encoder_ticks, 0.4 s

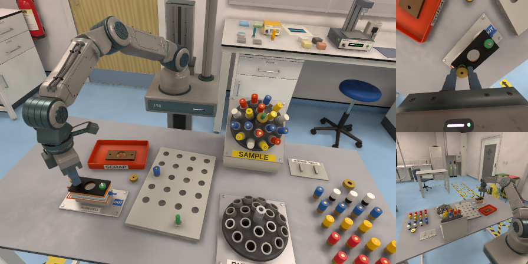R joints 30 58 34 55 -29 74 -138, 709 -183 104, 0 0 -100, 69 72 1, 24. Torso joints 518. Camera 1119 184 653, -77 -4 -63, -9 99 5
2395,2709,2435,2678,1714,2885,474,24,518

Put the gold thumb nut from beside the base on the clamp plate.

2361,2692,2350,2679,1787,2867,871,17,518
